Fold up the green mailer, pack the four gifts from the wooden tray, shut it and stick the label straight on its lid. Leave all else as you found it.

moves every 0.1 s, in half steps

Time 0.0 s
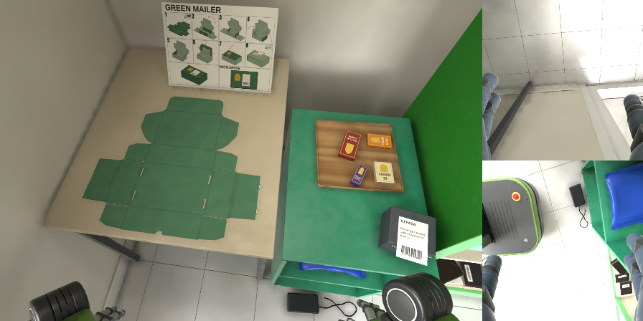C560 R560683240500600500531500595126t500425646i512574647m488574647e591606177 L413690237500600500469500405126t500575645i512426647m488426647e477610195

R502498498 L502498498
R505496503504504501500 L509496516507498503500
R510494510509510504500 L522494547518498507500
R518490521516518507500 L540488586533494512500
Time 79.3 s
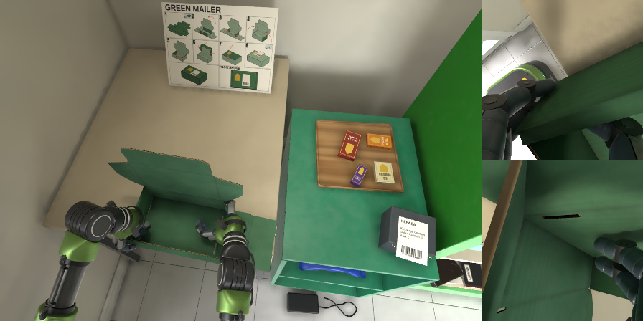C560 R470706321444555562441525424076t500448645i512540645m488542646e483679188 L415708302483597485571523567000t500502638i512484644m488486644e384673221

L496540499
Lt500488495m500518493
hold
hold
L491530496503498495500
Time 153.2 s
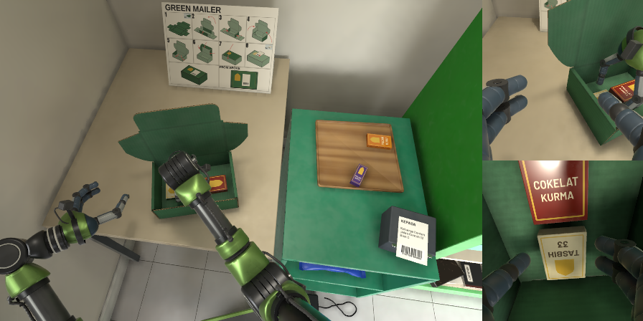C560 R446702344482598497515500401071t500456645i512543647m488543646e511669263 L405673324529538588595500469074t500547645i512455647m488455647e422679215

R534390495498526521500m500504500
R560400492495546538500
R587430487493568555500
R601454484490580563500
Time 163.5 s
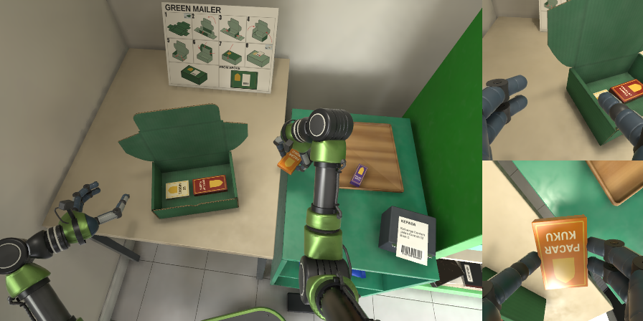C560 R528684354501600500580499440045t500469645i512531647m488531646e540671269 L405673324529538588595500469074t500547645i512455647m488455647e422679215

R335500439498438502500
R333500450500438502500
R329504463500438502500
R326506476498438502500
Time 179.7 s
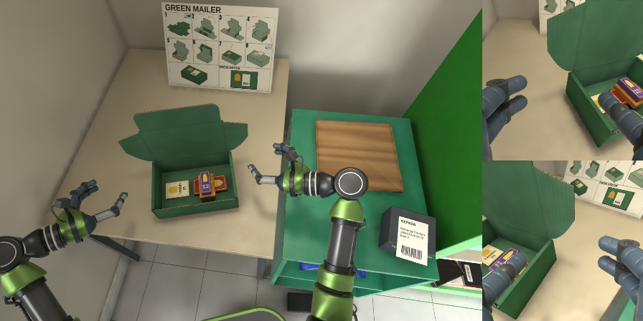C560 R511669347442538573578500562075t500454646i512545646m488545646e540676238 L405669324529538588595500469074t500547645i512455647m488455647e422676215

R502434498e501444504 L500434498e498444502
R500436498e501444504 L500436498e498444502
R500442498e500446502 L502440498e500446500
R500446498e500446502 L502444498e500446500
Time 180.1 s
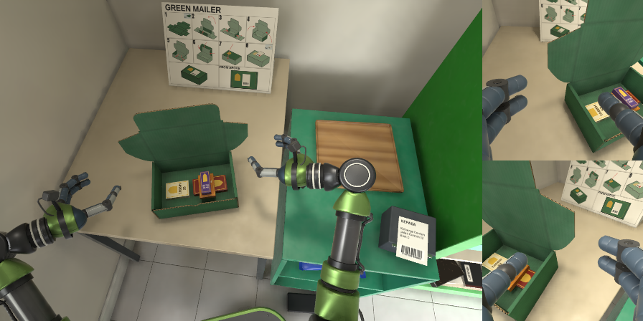C560 R511659347442538573578500562075t500454646i512545646m488545646e540667238 L405659324529538588595500469074t500547645i512455647m488455647e422667215

R502448498e500446500 L502448498e502446498
R502458498e499446496 L500460498e503446495
L500476498
hold
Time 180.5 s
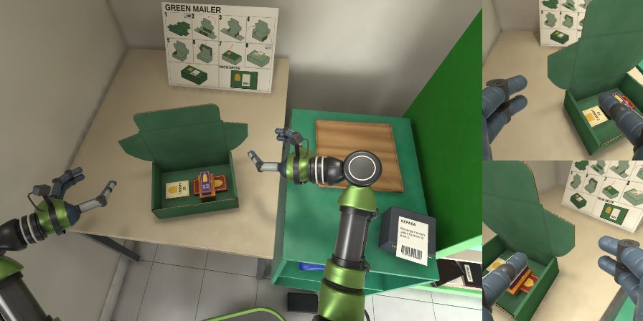C560 R511652347442538572578500562075t500454646i512545646m488545646e540659238 L405652324529538588595500469074t500547645i512455647m488455647e422658215

hold
hold
hold
hold
R486514511502502500500t500503500i500497500m500497500 L507510515502498500500t500497500i500502500m500502500
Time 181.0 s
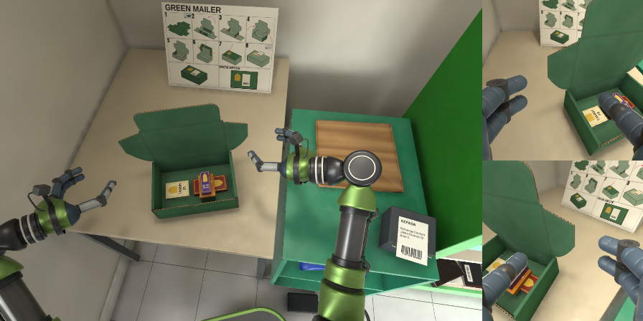C560 R511652347442538573578500562075t500454646i512545646m488545646e539658238 L405652324529538588595500469074t500547645i512455647m488455647e422658215

R470532524502504502500t500505500i500496500m500496500 L513524534t500495500i500503500m500504500
R451558540504508501500t500503500i500498500m500498500 L522542559504498499500t500497500i500502500m500502500
R439570553505510503500t500506500i500495500m500495500 L525554575504498501500t500494500i500505500m500505500
R435568564504510501500t500499500i500500501m500500501 L527560584506496501500t500501500i500501500m500500501
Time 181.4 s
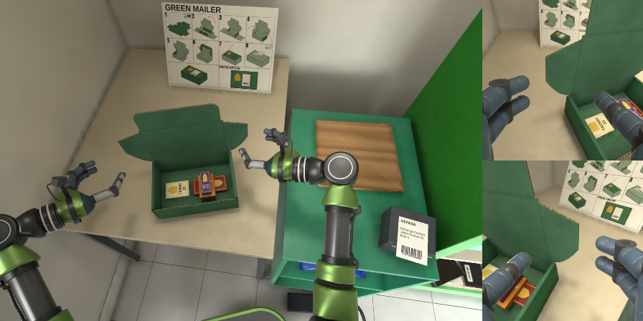C560 R503661354445536576581500559066t500459646i512541646m488541646e539658238 L408659334528536589595500470066t500541645i512458647m488459647e422658217

R435554574504508501500m500501500 L528558588t500501500m500499500
R440532575i500502500m500502500 L526544589m500499500
R441514571 L522528589502498500500i500499500
R444500548 L525512583i500499500
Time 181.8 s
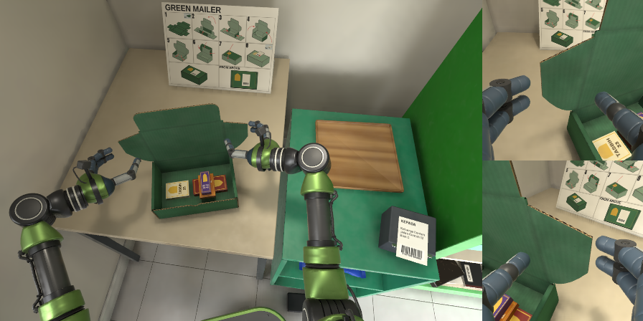C560 R494667366447534577582499557069t500456646i512542647m488543647e538657246 L412666347527534590596501471068t500543645i512458647m488458647e419656225

R449498522502504502500 L531504571
R465498501502516502500t500505500i500496500m500496500 L536498550
R480498490505532503500t500503500i500497500m500497500 L538496527500496500500
R489498486505544503500t500504500 L532498508502484500500t500495500i500504500m500504500
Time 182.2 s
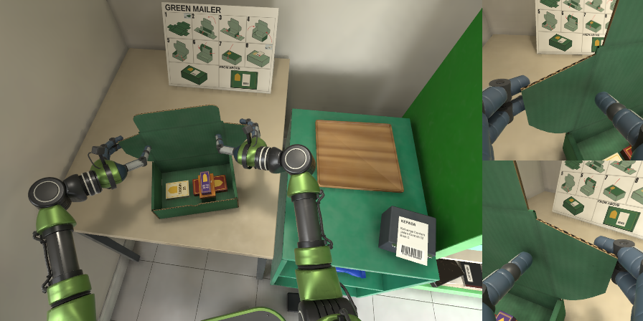C560 R488667369453533582586499551065t500459646i512541647m488541647e536657246 L417667357526534590596500472068t500543645i512458647m488458647e419654232

R493498485505550503500t500506499i500495499m500494499 L522498496504468499500t500497500i500503500m500503500
R493498483502550502500t500512498i500491499m500490499 L515500491506456499500t500495500i500504500m500504500
R495498485502546502500t500515498i500488499m500487499 L512500489506448499500t500492499i500506499m500507499
R493498485502544502500t500512498m500489499 L512500487504450499500t500487498i500510499m500512499
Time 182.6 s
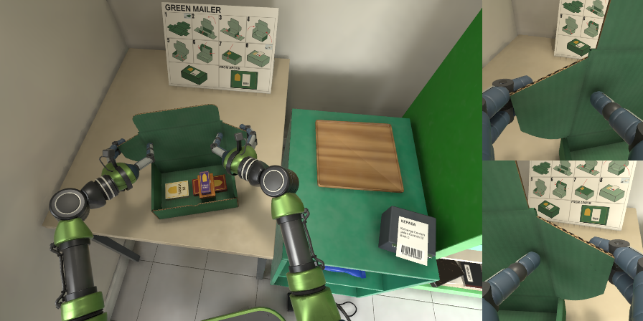C560 R487667366479532593598499522047t500470644i512534646m488535646e536658236 L420667357503532595600501497058t500536645i512462646m488459646e424657223

R493500485500544502500t500514497i500486498m500484498 L514500487502454500500t500490498i500508499m500510499
R491500484500544502500t500509498 L514500487502458500500t500491498i500508499m500511499
R488500482498544500500t500496502i500501501m500501501 L514500487502458500500
R488500482498544500500t500490504i500504502m500502502 L516500487500458498500t500499500i500504500m500507500
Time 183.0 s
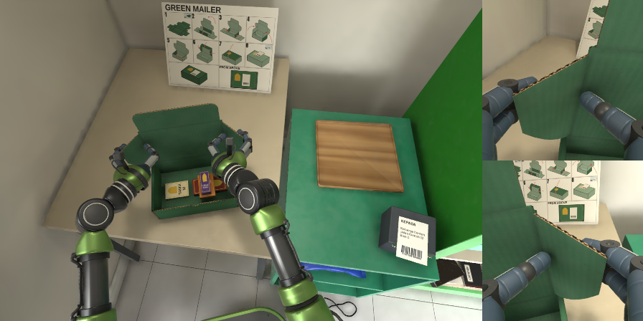C560 R487667364503532595600499497035t500477643i512528646m488530646e536659232 L421667355479531593598501521042t500526643i512468645m488466646e428658215

R487498484498542502500t500497503i500504502m500502502 L516498487500458498500t500504502i500499501m500500501
R491496485500532502500m500500501 L516498487498456498500t500500502i500502501m500502501
R493496485500518502500t500504500m500499500 L516498487498454498500t500495500i500505500m500506500
R496496482t500505500 L516496487500466498500t500488497i500510498m500511498
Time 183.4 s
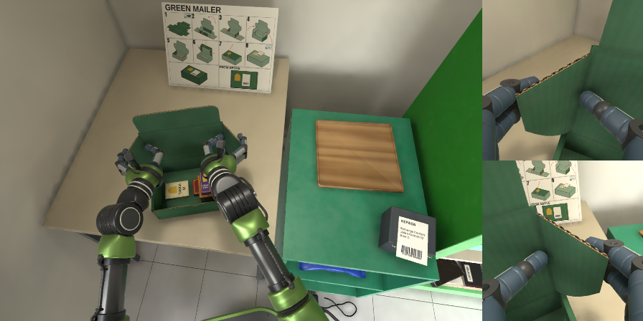C560 R485667362518533593598500481039t500476645i512531647m488533647e536659232 L422667353457533584589501545040t500525644i512469646m488467647e430658212

R498498482500500500500t500505500 L513496485t500487496i500511498m500512497
R496498480500498500500 L511496484t500488496i500512497m500513497
R496498482t500504500 L509498482t500491498i500510498m500512498
R497498486500498500500t500504500 Lt500493499i500508499m500510499
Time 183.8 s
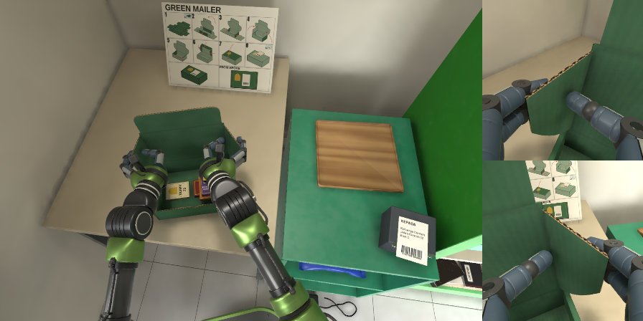C560 R485667359517533593598500482034t500481645i512531647m488533647e537659231 L424667351454533582587500549014t500511640i512482643m488478645e430659210

Rt500504500 L505498493500502500500t500494500i500506500m500509499
Rt500504500 Lt500495500i500506500m500508499
Rt500504500 Lt500495499i500506499m500509498
Rt500504500 Lt500495499i500506499m500510498
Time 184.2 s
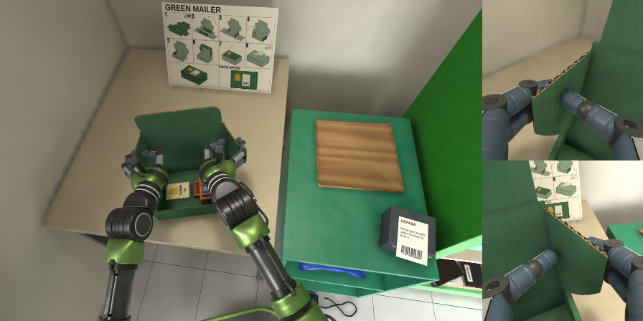C560 R485667359517533593598500482030t500485645i512531647m488533647e537659230 L424667350454533583588500548006t500508641i512487644m488481645e430659210

Rt500504500 Lt500494498
Rt500504500 Lt500493498
R499500494t500505500 L501500496t500492497i500505499m500509497
R498500490500498500500t500505500 L502500491
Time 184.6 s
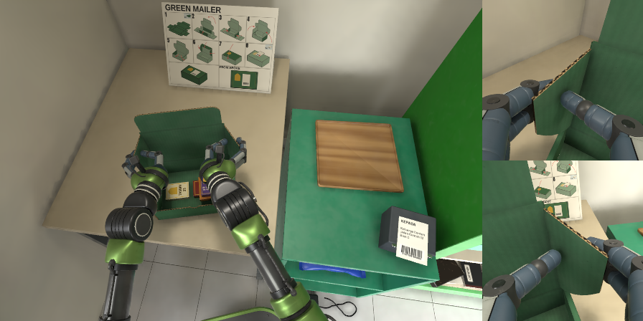C560 R485667358517533593598500482024t500491645i512531647m488533647e537659230 L425667350455533583588500548004t500506641i512488644m488483645e430659210

R495500485500492500500t500505500 L505502487500502500500i500506499m500510497
R495500483502486500500t500502499i500496499m500496499 L507500484
R495500483502476500500t500507496i500492498m500491498 L509500484500508500500t500493497i500506498m500510497
R495500485502468500500t500511493i500487497m500486497 L509500486502514500500
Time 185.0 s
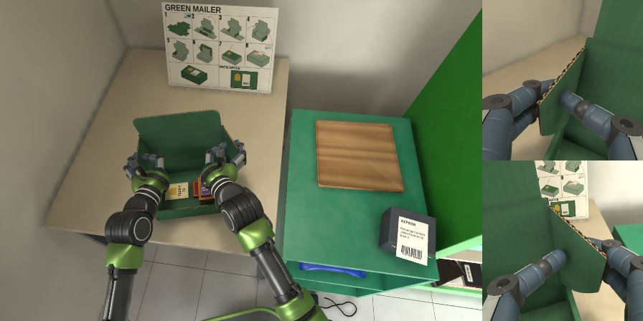C560 R484667356508532594600500491015t500496643i512527646m488530646e538659227 L426667348457533584589500546000t500504641i512490644m488485645e430659208

R495500485502458500500t500511493i500488497m500487497 L510500488502524502500t500493498i500506498
R495500485502446500500t500509496i500490498m500488497 L512500487502532502500
R496496489502452500500m500491498 L509500486502544502500i500507498m500508498
R496494493502468502500i500494499m500493499 L509500486502554500500t500493497i500508497m500508498
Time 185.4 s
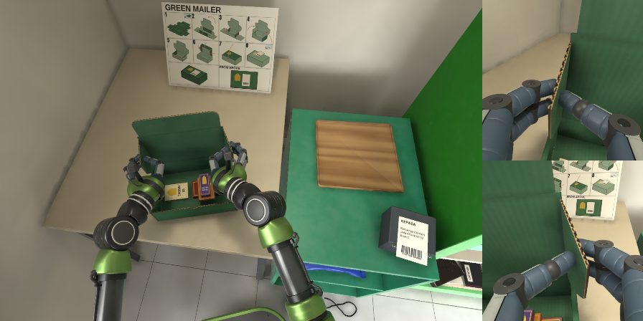C560 R483668354486532594599499515000t500505639i512520645m488522645e539659224 L428667346470532590595500531000t500504641i512489645m488487645e430659205

Rt500504499i500493499m500493499 L506496489502548500500i500509497
Rt500505498i500492498 Lt500492496i500511496
Rm500492498 Lt500491496
Rt500506497i500491497 L504498497500504500500
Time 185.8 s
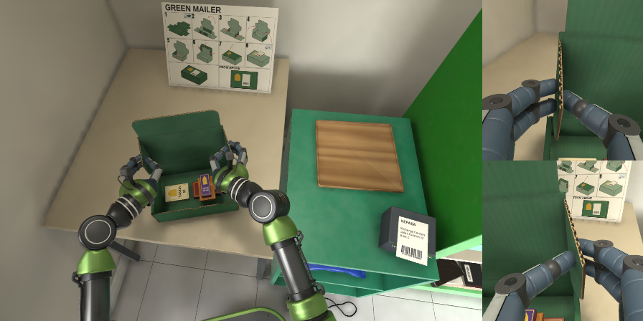C560 R482667354480531593598500521000t500505640i512520645m488521645e539659224 L429667345490531595599500511000t500504642i512488645m488488645e430659206

hold
Lt500491495
R495498497i500490497m500492498 L502500500
R491498498
R489500494502500500500t500506497 L504502497
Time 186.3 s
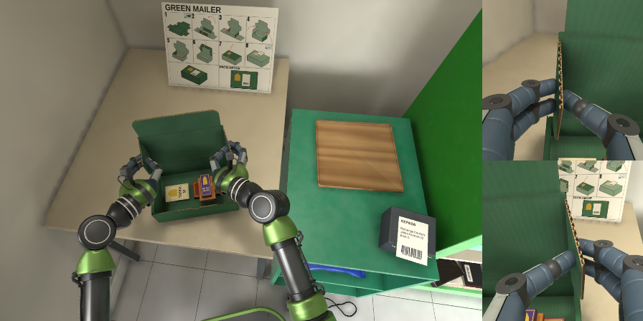C560 R482667354480531593598500521000t500505640i512520645m488521645e539659224 L429667345490531595599500510000t500504642i512488645m488488645e430659206

R491504487506500501500 L506506489504500501500
R496512478508500500500 L508512480509500502500i500512495m500505499
R496518468513500502500t500507496 L511520471513500504500
R493524463515500501500 L512524467515500503500
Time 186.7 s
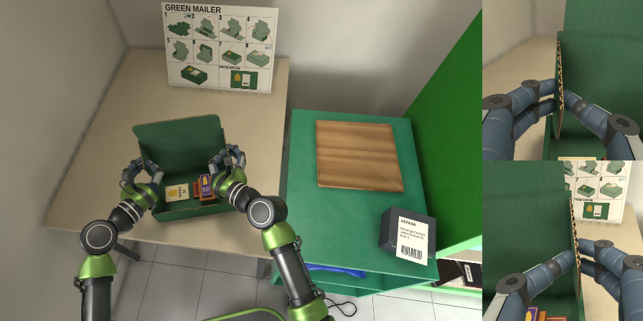C560 R481668352480528594598500521000t500505641i512520645m488521645e540658222 L429668344490528595599500511000t500504642i512488645m488488645e430659203

R490530459519500502500 L513530463517500503500
R490534461519498502500 L513536463519500502500
R496540462519498502500 L513542463519500504500
R499542464519498502500 L511544465519500504500
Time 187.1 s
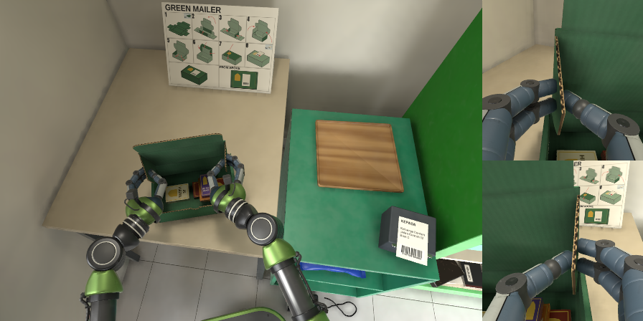C560 R480673345480516597598499521000t500505641i512522645m488520645e543658216 L431672337489516598599501511000t500504642i512487645m488488646e431658196

R501546465519500502500 L510548467519500504500
R502548471519500502500t500509494i500488497m500494498 L506548470519502502500
R501548475519500502500 L505548475517502503500
R500546480517498503500 L506546480515502503500
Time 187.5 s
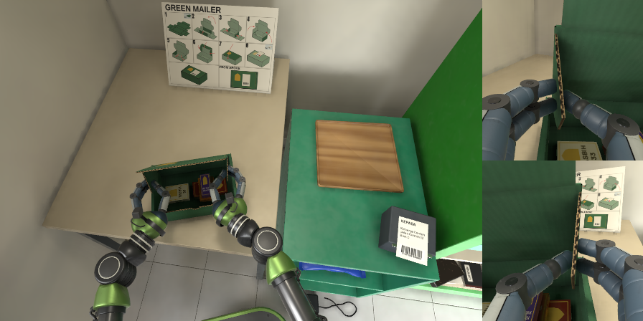C560 R481679340480504598598498520000t500505641i512522645m488520645e545657213 L432679332489504599599501511000t500504642i512487645m488488646e432658192

R499542484515498501500 L505542485513500504500
R502534487511498502500t500506496i500492498m500496499 L506536491511500502500
R505522493t500501499i500498500m500499500 L505524493
R511512492t500499500i500501500m500501500
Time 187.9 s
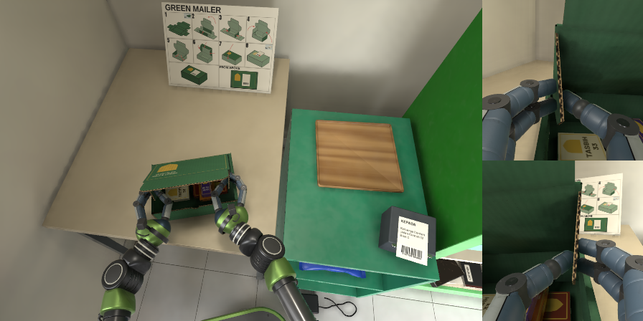C560 R482684338480497598598498520000t500505641i512522645m488520646e545657213 L432684330489496599599501511000t500504642i512487645m488488646e431658192

R514504477t500497500i500502500m500502500
R515500452t500496500i500503500m500503500
R520496425t500492501i500505500m500505500
R523488410501498494500t500486502i500506500m500506500
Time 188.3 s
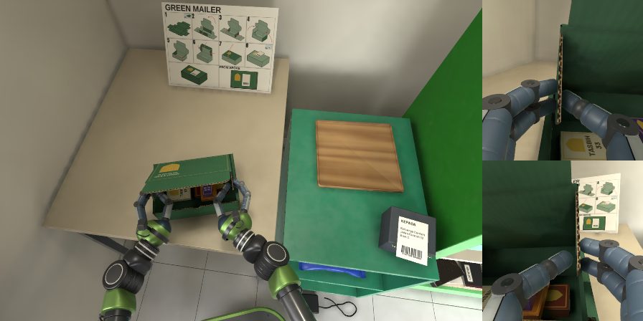C560 R484685332479497598598498521009t500500641i512526646m488525646e548656208 L432684330489496599599501511000t500504642i512488645m488488646e431658192

R524472407504494481500t500473504i500515501m500515500 Lt500490494m500505498
R522456416507488464500t500475503i500511501 L504504499498500502500
R518444429508484449500i500506500m500507500
R517438442509480441500t500491501i500498500m500498500
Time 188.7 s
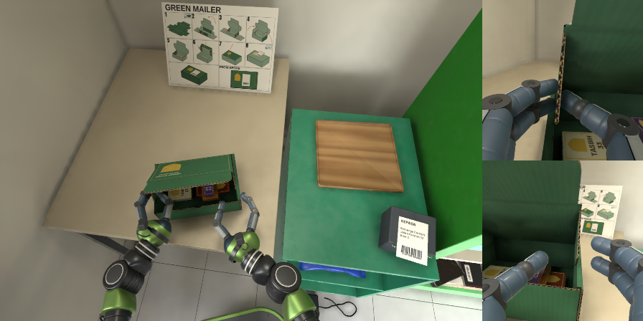C560 R488679317473498596595482526047t500474645i512538647m488538646e554650194 L432684330489496599599502511000t500503642i512489645m488488646e431658192

R516436448510480437500i500495500m500494500
R513436454509480435500i500494500m500492500
R504436460509482433500t500499500i500493500
R492432471509484433500i500495500m500496500
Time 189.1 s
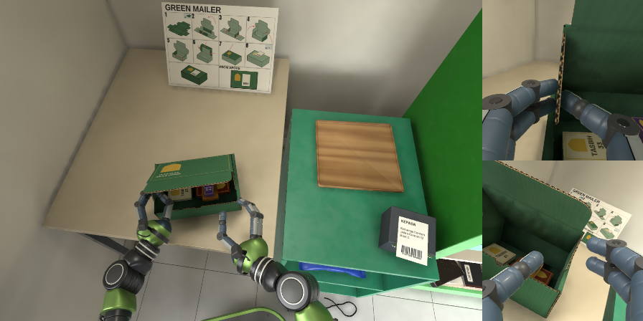C560 R489668309462505593578448534044t500471646i512532646m488531646e555645184 L432684330489496599599502511000t500503642i512489645m488488646e431658192

R475430485511486433500
R458426502513490432500
R442424516513492432500
R435422523513496432500
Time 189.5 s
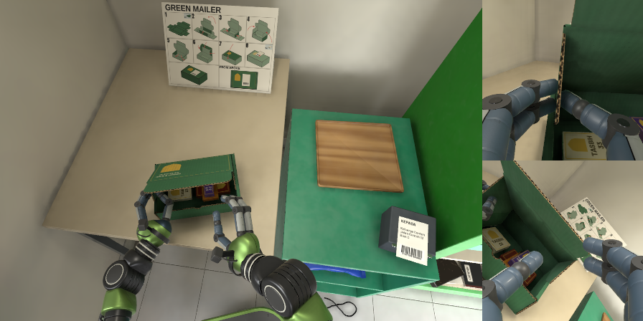C560 R483657308459514590549421535042t500470645i512529646m488530646e562648193 L433684330489496599599502511000t500503642i512489645m488488646e431658192

R432422526513498432500
R430422528515498432500
R427422533513498434500
R430430549511498441500
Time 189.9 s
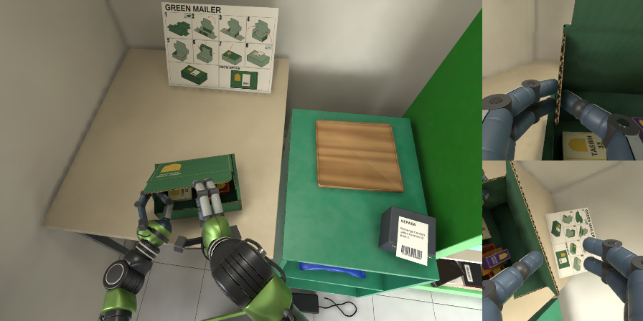C560 R471644312464522591515405528042t500470645i512529646m488529646e551657217 L433684330489496599599502511000t500503642i512489645m488488646e431658192

R444458577506498458500
R463490591503498475500
R483522569500500490500
R496540529497500496500
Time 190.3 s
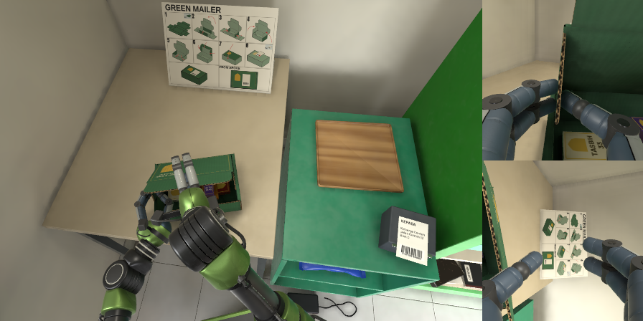C560 R464640324467525591496403526042t500470645i512529646m488529646e534659232 L432684330489496599599502511000t500504642i512489645m488488646e431658192

R504548489492500500500
R506550470487500498500
R506552468483500497500
R505556475479500496500t500499500
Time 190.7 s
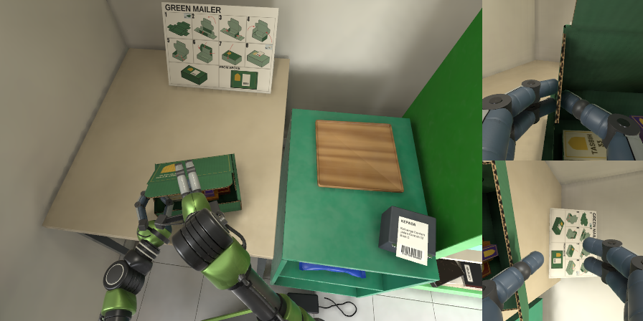C560 R464647323468530590495405530041t500471645i512529646m488529646e537659230 L433685330489496599599502511000t500503642i512489645m488488646e431658192

R503560483477500496500
R502564491475500497500t500495500i500501500
R500564502475500497500t500494501
R500564512473500495500t500492501m500501500
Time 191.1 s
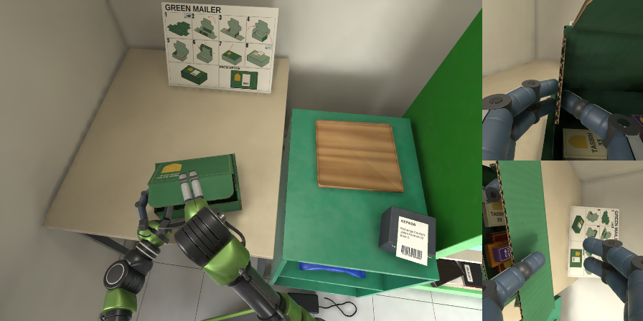C560 R464659321469544584493410544040t500472645i512530646m488529646e536659230 L433685330489496599599502511000t500504642i512489644m488488646e431658192

R496560523468500494500t500492501i500501500
R496552531466500495500t500491501i500502500m500502500
R495542536469500496500t500489501
R496530531473500497500 Lt500489494i500510497
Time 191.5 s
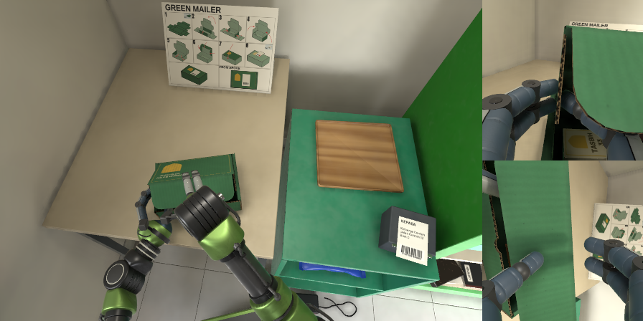C560 R463667325470557576491419557042t500471645i512531646m488531646e531658237 L433685330489496599599502511000t500504642i512489644m488488646e431658192

R498518521483500497500t500490501
Rt500493501
hold
Rt500497501
